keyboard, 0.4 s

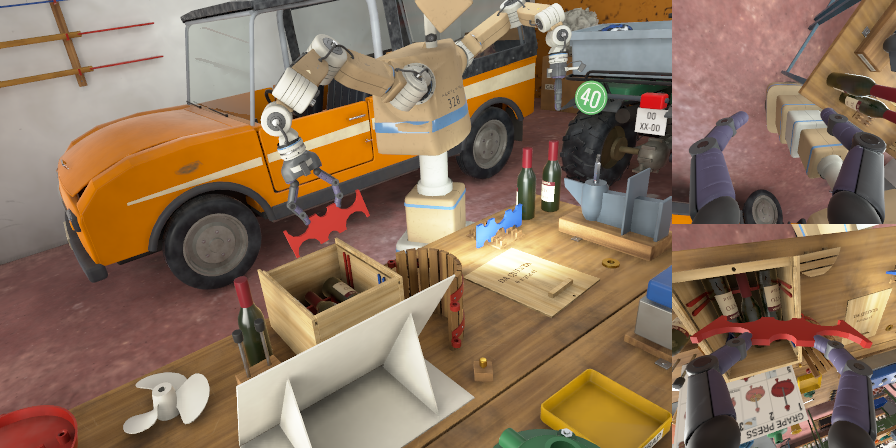R -93 431 1021, 27 96 0, 89 -25 38, 67, tips 0 -43 146, 0 40 146. L 743 439 1716, -4 98 -21, -35 -21 -91, 86, tips 0 52 146, 0 -51 147. Base. Camera 730, -6 42 91, 99 14 0

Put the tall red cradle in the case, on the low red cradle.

R> a41 f30 s11 e3 j13 x15
